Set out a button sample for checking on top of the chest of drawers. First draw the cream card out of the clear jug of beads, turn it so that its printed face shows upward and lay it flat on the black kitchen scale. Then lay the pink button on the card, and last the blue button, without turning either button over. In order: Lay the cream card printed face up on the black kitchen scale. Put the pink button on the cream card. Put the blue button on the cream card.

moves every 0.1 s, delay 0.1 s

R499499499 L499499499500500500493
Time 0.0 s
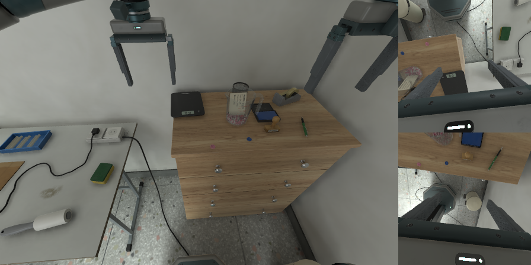C545 R586552339500600500600500506128e633482268 L461564369500600500400500494128e394511319

L506501501500496499500
L517503505499491498487
L534506512498482496500
L551509520498473494486
L564511525498467493500
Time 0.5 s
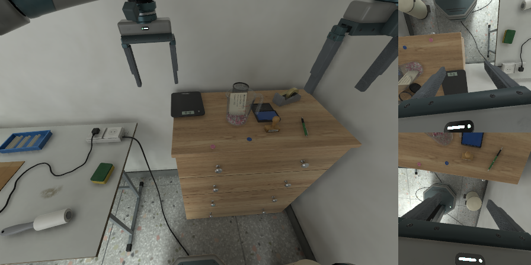C545 R586552339500600500600500506128e633482268 L467565372502600499401502483095e398511321

L571513528498463492487e557506521
L574513529499462491500
L574513529501461491487
L573512530502461491500
L572512530503461491487
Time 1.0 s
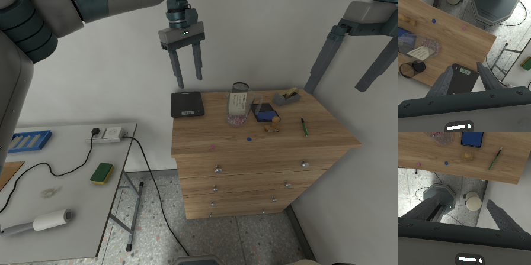C545 R586552339500600500600500506128e632482268 L495570383513599500422510438068e418513328

L572513531504461491500
L571514531504462491488
L568516530505463492500
L565517530506464492490
L561518528506466493500
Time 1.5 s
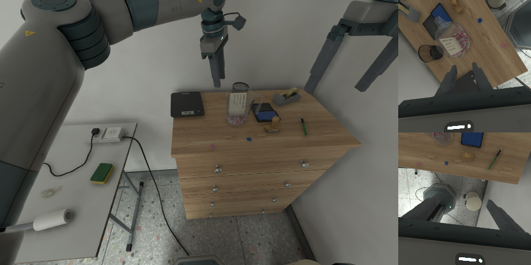C545 R585552339500600500600500506128e632482268 L520575394520597510459518410043e441517331

L557518527507468494497
L548516522506473495500
L536512517505479497500
L522507510504486498500
L510503505
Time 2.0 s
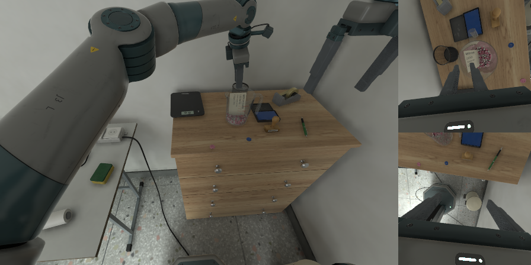C545 R585552339500600500600500506128e632481268 L542583404519595526502526403030e464523329

hold
L500499499501499499500
hold
L499499498
hold
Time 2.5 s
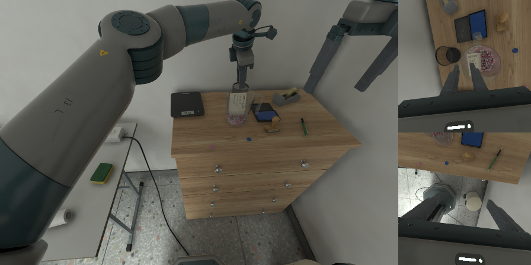C545 R585552339500600500600500506128e632481268 L544584405519594528506527404030e468524328

hold
hold
L497498497
hold
L497498497
hold
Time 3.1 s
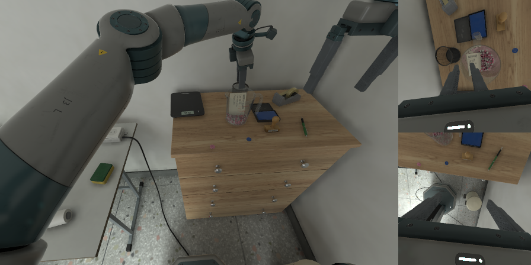C545 R585552339500600500600500506128e632481268 L544583405519594528506527404030e467524328

hold
hold
L499504495
L500509493
L500516491500501500500
L499520491
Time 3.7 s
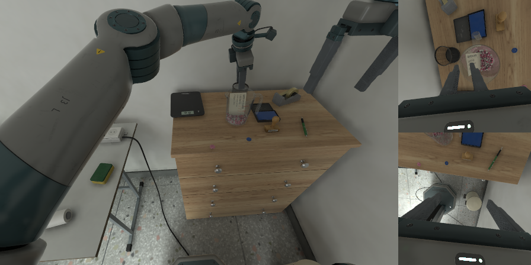C545 R585552339500600500600500506128e632481268 L544584404519594528506527404030e466523329

L499522493e498508503
L499523496
L499520498
L499519498
L499517498
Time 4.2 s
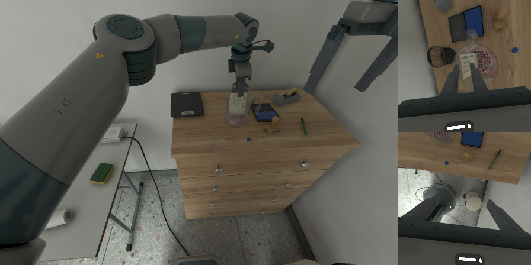C545 R585552339500600500600500506128e632482268 L544593402519594528505527404030e464526330

L498515498
L498510495498500500500
L499505491495500499500
L500498484490500499500
L500493478486500499486
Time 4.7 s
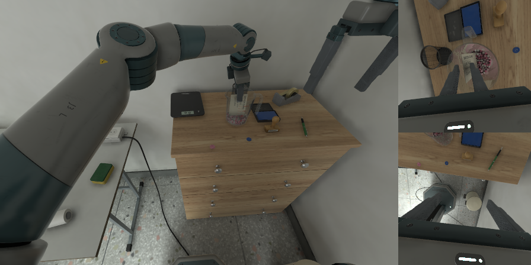C545 R585552339500600500600500506128e632482268 L544599401519595526505526404030e464529331

L501492476485500499500
L501493478486500499500
L500496484
hold
hold
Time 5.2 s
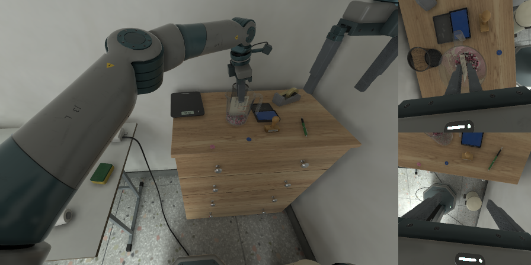C545 R585552339500600500600500506128e632482268 L545597394520597510506509401016e467531330

L498498497499500500484
hold
hold
hold
L499497498
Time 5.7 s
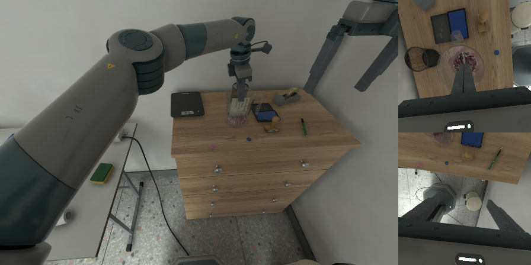C545 R585552339500600500600500506128e632482268 L545597394520598508506507400000e468531330

L499489497501500500500
L499478495503500500500
L499462493505500500500
L498449492506500500500
L498439491507500500500
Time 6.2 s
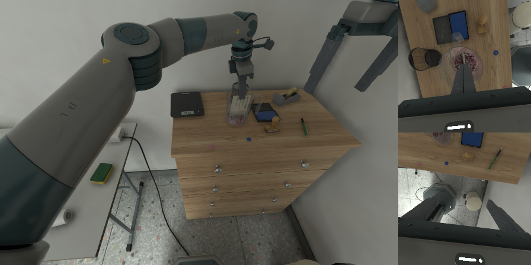C545 R585552339500600500600500506128e632482267 L545593393520598509506508401000e466527330

L499436490507500500500
L499435490508500501500
L499436490508500501500
L499444491507500501500
L499455492505500500500
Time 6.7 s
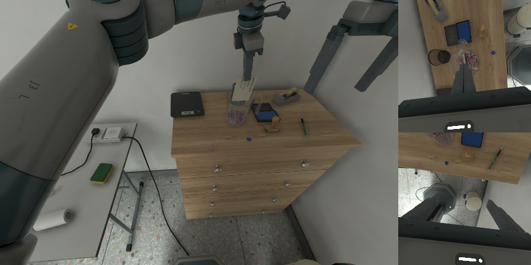C545 R585552339500600500600500506128e632482268 L545568390519596520506519402000e463512326

L499471494
hold
hold
hold
hold
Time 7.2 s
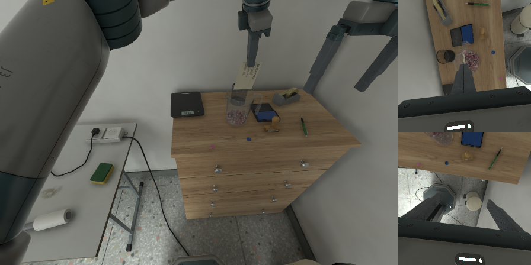C545 R585552339500600500600500506128e632482268 L545556388519595524506523403000e463505323

L499499498501500500500
hold
hold
hold
L487498503498493500500
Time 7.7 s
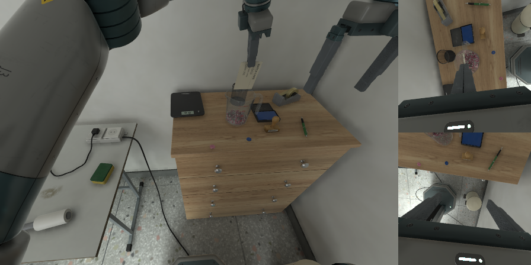C545 R585552339500600500600500506128e632482268 L545556388519595525506524403000e462505323

L475498507495485500500
L457497513492473499500
L443497517490464498500
L433497520488457497500
L430499521487455495500
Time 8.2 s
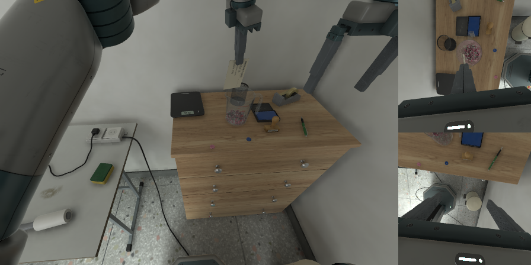C545 R585552339500600500600500506128e632482268 L532556393514597521533516407000e459505324

L431504522486455492500
L434511523485455490500
L437520524485456486500e464521512
L440529525486458482500
L445538527488461478500
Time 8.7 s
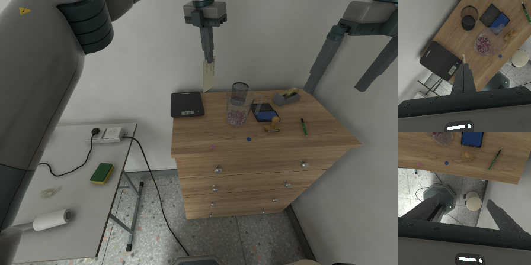C545 R585552339500600500600500506128e632482268 L507560403517598510581492442000e448509327

L450545527489464476500
L456550528492468473500
L461554527494471472500
L465556528497473471500
L467555527500475472500
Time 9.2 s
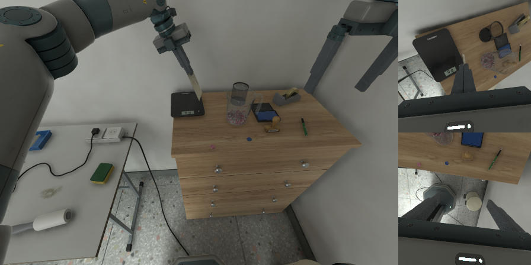C545 R585552339500600500600500506128e633482267 L490578414544589511589458486000e422522331

L470550525502478475500
L475542521503482479500
L483532514503488485500
L491524507502493492500
L496516502
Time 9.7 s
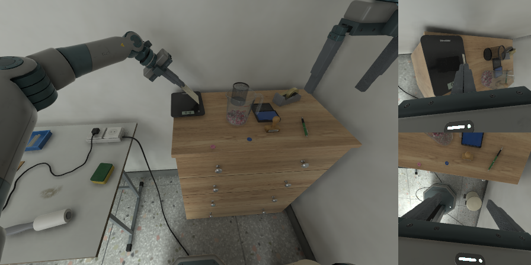C545 R586552339500600500600500506128e633482267 L480596423563573526574433507000e400542329

L499510499
L498506498
L498504498500500500520
L497503499
L496503499
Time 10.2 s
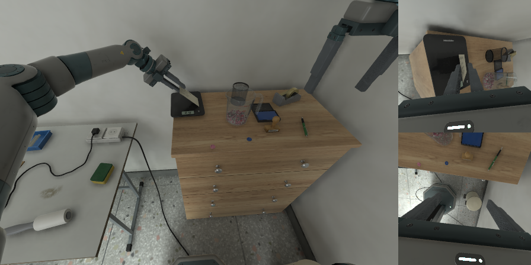C545 R586552339500600500600500506128e633482267 L480600424564572527573432507020e398546329

L493508498
L488516497
L484525496
L482531496
L484532497
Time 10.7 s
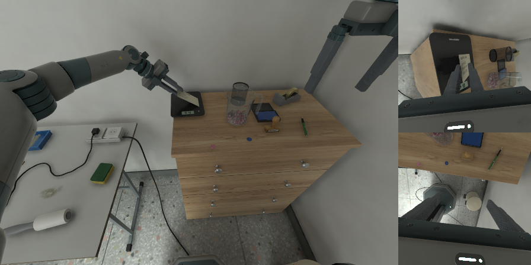C545 R586552339500600500600500506128e633482267 L477605424564572527573432507020e396549328

L486529497
L488521497
L488512497e497508498
L485505497e496503498
L483501497
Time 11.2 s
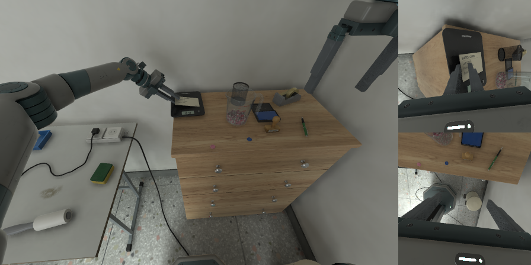C545 R586552339500600500600500506128e633482267 L471615423564572527573432507020e393555327

L486499497
hold
hold
hold
hold
hold
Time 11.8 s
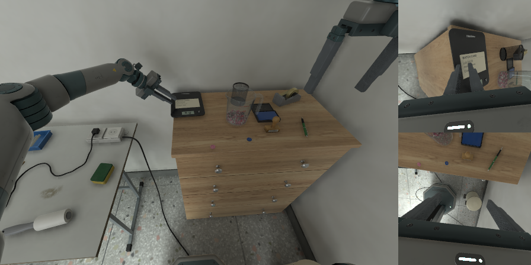C545 R586552339500600500600500506128e633482267 L467616422564572527573432507020e391555326

hold
L500499499
L501499499
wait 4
L494490497499499504500
L492482493498499508503
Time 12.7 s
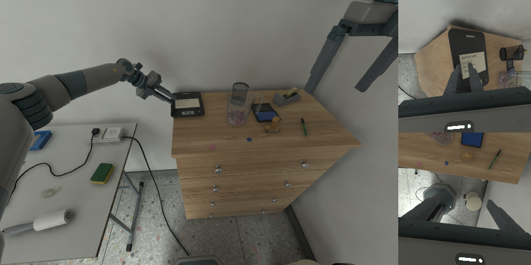C545 R586552339500600500600500506128e633482268 L467616423564572527573432507020e391555326

L501477479497498514500
L515480462497499518500
L529487448497499520500
L538494441498499519503
L542499439498499518500e525445501
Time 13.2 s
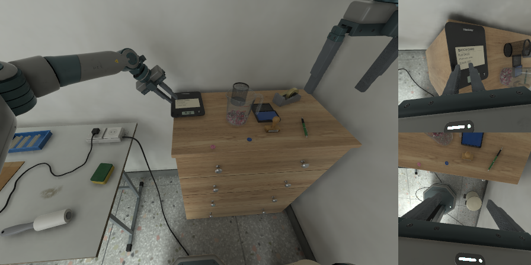C545 R586552339500600500600500506128e633482267 L470610414550582526583446511023e391540325

L543501438498500517500e534446502
R499499499 L543501438498500517500
L543500438498500516504
L543500438498499516500
L543500438498499516500
